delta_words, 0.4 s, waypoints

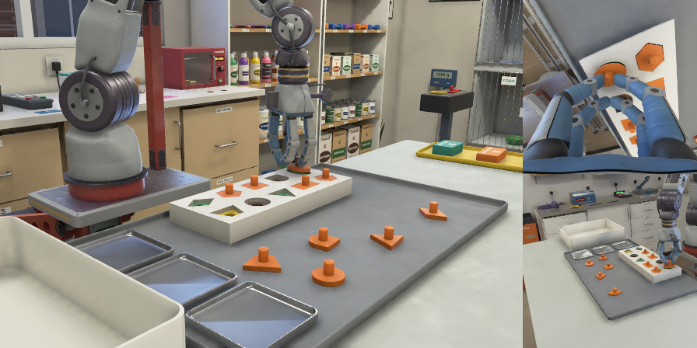R 60 248 999, 0 100 0, 47 0 -88, 9, tips 18 -13 146, 18 12 147, -18 6 144, -18 -6 144. Base. Camera 318, 0 27 96, 100 -1 0

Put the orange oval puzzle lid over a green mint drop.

R down 8 near 1 ccw 1 tipright 1 close 9t500509496i500486495m500494497r500506497 B500500500
